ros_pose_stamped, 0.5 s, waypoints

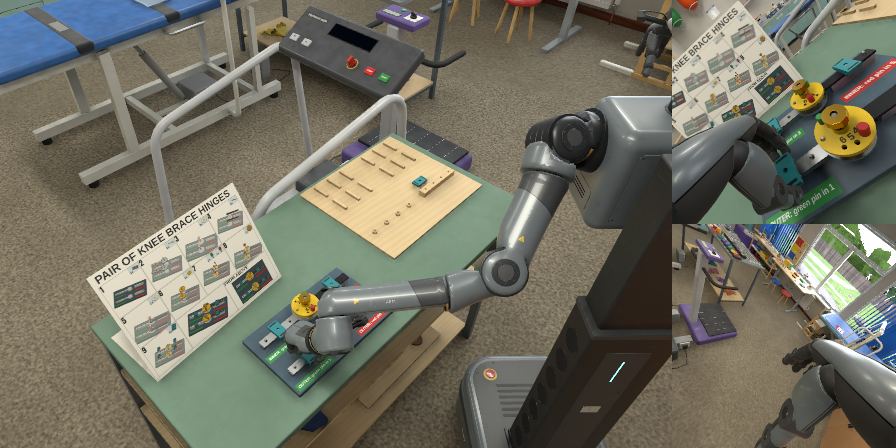R 471 -153 476, 0 -1 -100, 94 -34 0, 96, tips 17 -13 122, 29 106 123, 6 107 125, -18 107 121. L -137 737 51, 0 0 -100, -69 -72 0, 43, tips 18 -16 124, 26 -76 125, 6 -75 124, -14 -43 56. Base. Camera -823 680 1142, 72 -1 -70, -1 -100 0
right_pose: {position: {x: 0.4714, y: -0.1533, z: 0.4758}, orientation: {x: 0.820, y: 0.573, z: -0.004, w: 0.002}}
right_gripper: {position: 0.0960}
right_thumb: {thumb_x: 0.0168, thumb_y: -0.0127, thumb_z: 0.1219}
right_index: {index_x: 0.0291, index_y: 0.1060, index_z: 0.1235}
right_middle: {middle_x: 0.0056, middle_y: 0.1070, middle_z: 0.1246}
right_ring: {ring_x: -0.0180, ring_y: 0.1068, ring_z: 0.1211}
left_pose: {position: {x: -0.1372, y: 0.7374, z: 0.0515}, orientation: {x: -0.927, y: 0.374, z: -0.001, w: 0.002}}
left_gripper: {position: 0.0428}
left_thumb: {thumb_x: 0.0179, thumb_y: -0.0164, thumb_z: 0.1235}
left_index: {index_x: 0.0262, index_y: -0.0759, index_z: 0.1247}
left_middle: {middle_x: 0.0056, middle_y: -0.0755, middle_z: 0.1245}
left_ring: {ring_x: -0.0136, ring_y: -0.0430, ring_z: 0.0559}
base: {forward: 0.0000, left: 0.0000, turn_left: 0.000}

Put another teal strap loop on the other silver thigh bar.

right_pose: {position: {x: 0.4715, y: -0.1532, z: 0.4759}, orientation: {x: 0.820, y: 0.573, z: -0.004, w: 0.002}}
left_pose: {position: {x: -0.1364, y: 0.7373, z: 0.0572}, orientation: {x: -0.927, y: 0.374, z: -0.001, w: 0.002}}
left_gripper: {position: 0.0278}
left_thumb: {thumb_x: 0.0179, thumb_y: -0.0324, thumb_z: 0.1215}
left_index: {index_x: 0.0252, index_y: -0.0680, index_z: 0.1236}
left_middle: {middle_x: 0.0056, middle_y: -0.0679, middle_z: 0.1227}
left_ring: {ring_x: -0.0135, ring_y: -0.0430, ring_z: 0.0558}
